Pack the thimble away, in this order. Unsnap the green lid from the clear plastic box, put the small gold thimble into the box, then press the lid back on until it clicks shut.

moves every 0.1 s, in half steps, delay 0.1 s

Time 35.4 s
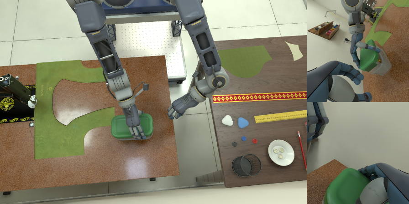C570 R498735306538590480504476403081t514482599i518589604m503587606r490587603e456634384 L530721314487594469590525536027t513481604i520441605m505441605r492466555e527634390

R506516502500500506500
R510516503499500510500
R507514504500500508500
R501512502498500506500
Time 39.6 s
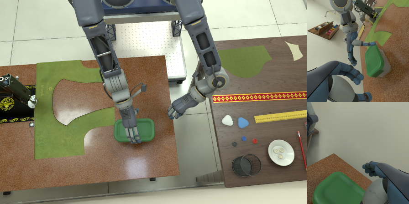C570 R492729306531594488506486401081t513473593i518605594m503605596r489605592e456631387 L530721314487594469590525536027t513481604i520441605m505441605r492466555e527634390

R445442528491500502500
R454452525493500502500
R466464520493500502500
R475472514
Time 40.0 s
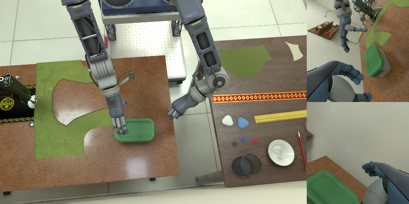C570 R481718311529594482506479402081t513474594i518605594m503606596r489606592e447621396 L530721314487594469590525536027t513481604i520441605m505441605r492466555e527634390

R485484508498500501500
hold
hold
hold
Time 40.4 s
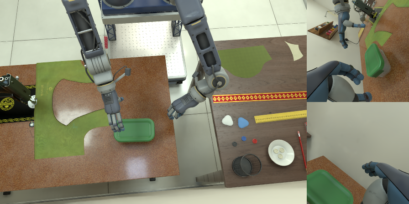C570 R478716312528594480506478403081t513474594i518605594m503606596r489606592e445618399 L530721314487594469590525536027t513481604i520441605m505441605r492466555e527634390

hold
hold
hold
hold
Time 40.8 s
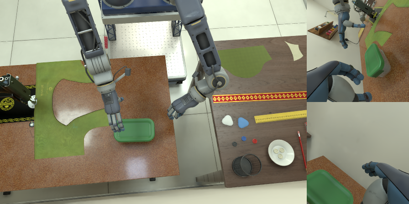C570 R478716312528594480506478403081t513474594i518605594m503606596r489606592e445618399 L530721314487594469590525536027t513481604i520441605m505441605r492466555e527634390

hold
hold
hold
hold
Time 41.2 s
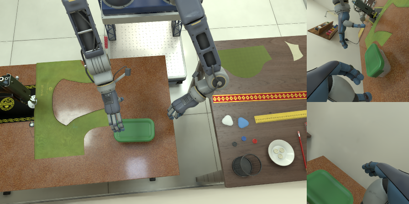C570 R478716312528594480506478403081t513474594i518605594m503606596r489606592e445618399 L530721314487594469590525536027t513481604i520441605m505441605r492466555e527634390

done
